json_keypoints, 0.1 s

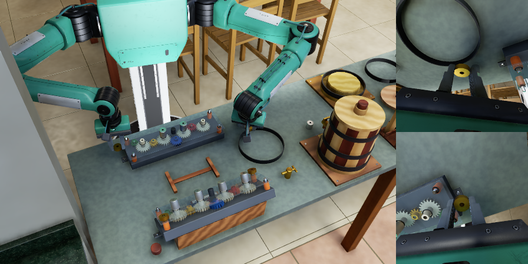R 509 -167 91, 0 0 -100, -2 -100 0, 27. L 513 310 84, -37 22 -90, -50 -87 -1, 28. Base. Camera 1423 -74 1092, -67 14 -73, 21 98 -1
{"right": {"points": [508.4, -166.3, 211.0, 509.2, -143.4, 90.9, 508.5, -190.2, 91.1]}, "left": {"points": [557.6, 283.7, 191.7, 500.9, 289.6, 83.4, 524.7, 331.0, 83.8]}, "base": [0.0, 0.0, 0.000]}

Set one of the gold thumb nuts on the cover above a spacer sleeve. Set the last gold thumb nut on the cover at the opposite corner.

{"right": {"points": [520.5, -143.9, 218.2, 520.9, -134.2, 98.1, 520.8, -154.6, 98.2]}, "left": {"points": [523.8, 256.2, 200.4, 470.9, 266.6, 92.7, 478.6, 285.2, 92.6]}}
